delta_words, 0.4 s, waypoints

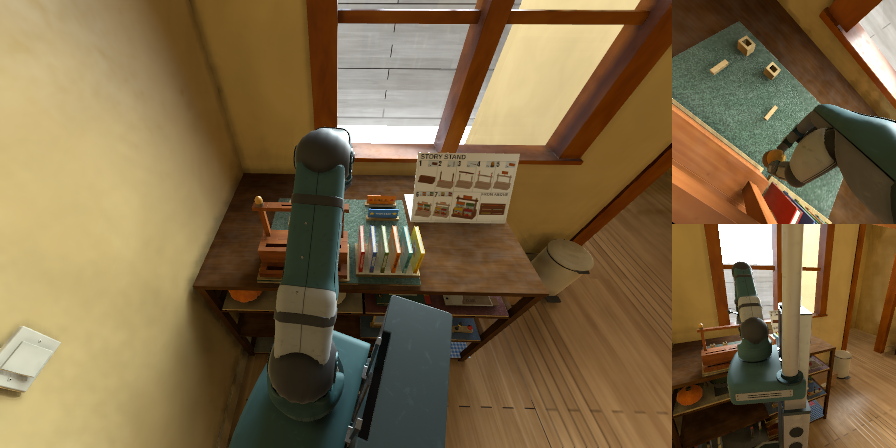R 7 667 685, -1 89 -46, 4 46 89, 7, tips 15 30 124, 15 61 125, 7 44 63. Base. Head -70 47. Camera 843, 0 73 68, 100 0 0

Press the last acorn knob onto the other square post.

R right 4 up 121 near 11 tipaway 3 cw 3 close 7t506539481i508464480m500500500 B500500500
